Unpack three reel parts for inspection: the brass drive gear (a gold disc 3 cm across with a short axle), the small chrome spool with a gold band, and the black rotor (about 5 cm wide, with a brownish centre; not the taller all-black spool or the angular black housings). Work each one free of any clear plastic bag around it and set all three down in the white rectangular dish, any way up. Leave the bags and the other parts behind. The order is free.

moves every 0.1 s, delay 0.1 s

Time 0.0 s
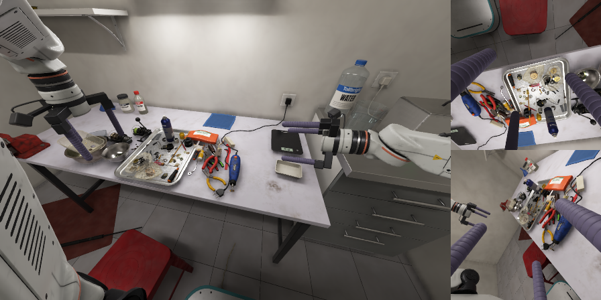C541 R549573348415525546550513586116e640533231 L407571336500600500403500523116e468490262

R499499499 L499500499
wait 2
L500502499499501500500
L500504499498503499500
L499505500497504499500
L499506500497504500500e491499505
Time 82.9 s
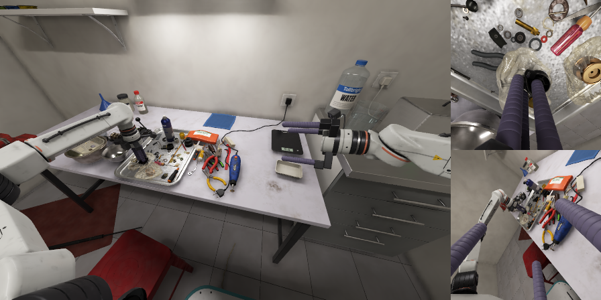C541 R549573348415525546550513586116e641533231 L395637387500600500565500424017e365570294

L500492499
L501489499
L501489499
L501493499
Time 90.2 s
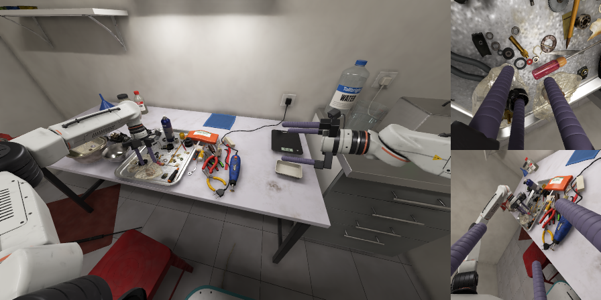C541 R549573348415525546550513586116e641533231 L406639384515596475589476461054e373565305

hold
hold
hold
hold
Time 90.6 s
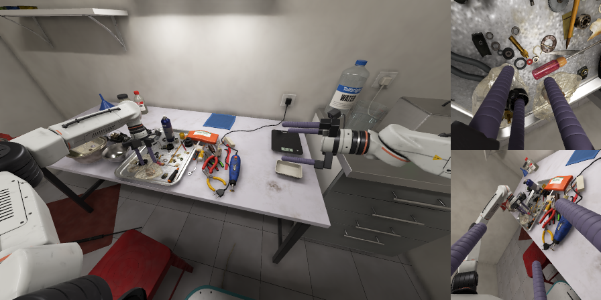C541 R549573348415525546550513586116e641533231 L406639384515596474589476461054e373565305

hold
hold
hold
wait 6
L499504499499500500500
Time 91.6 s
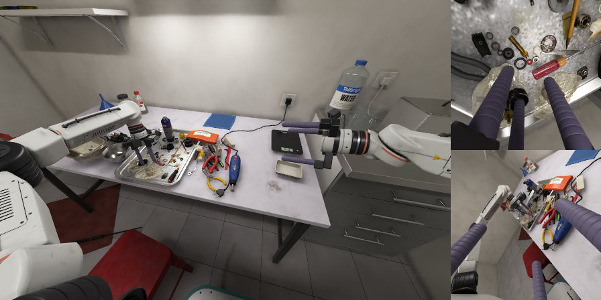C541 R549573348415525546550513586116e641533231 L406639384515596474589476461054e373565305

L499505499498500500500
L500505498498500500500
hold
hold
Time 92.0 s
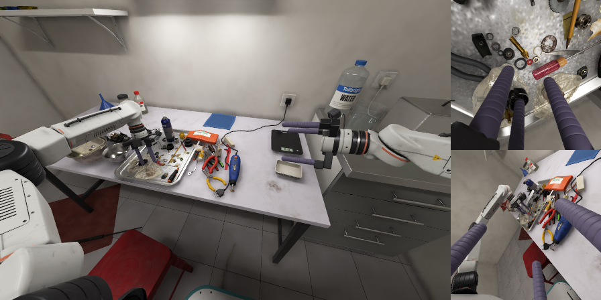C541 R549573348415525546550513586116e640533231 L406639384514595473589476461053e374565307

L499505498
L499505498500499500509
L500505496501499501500
L500505495502499501500
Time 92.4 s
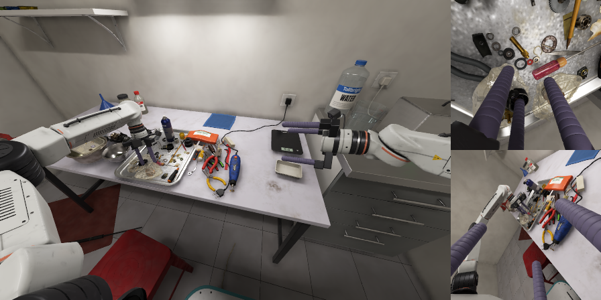C541 R549573348415525546550513586116e640533231 L406639384514595474589476461054e374565306

L500506495
hold
hold
hold
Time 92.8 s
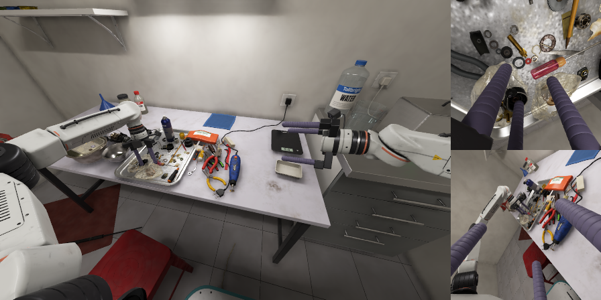C541 R549573348415525546550513586116e641533231 L406639384514596476590478461062e372565304

hold
hold
hold
hold
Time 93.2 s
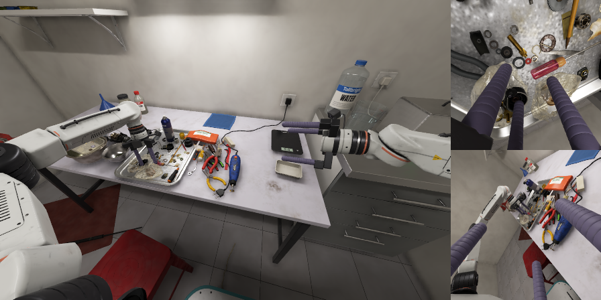C541 R549573348415525546550513586116e641533231 L406639384513596476590478461062e372565304

hold
hold
hold
hold
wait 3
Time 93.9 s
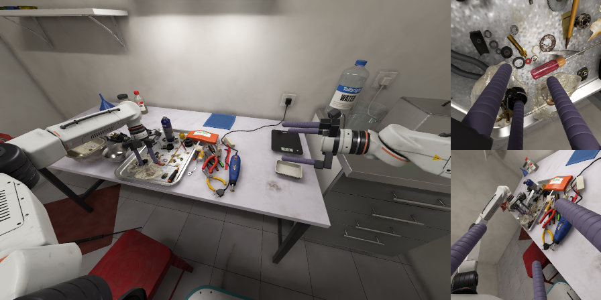C541 R549573348415525546550513586116e641533231 L406639384514596476590478461062e372565304

hold
hold
hold
hold
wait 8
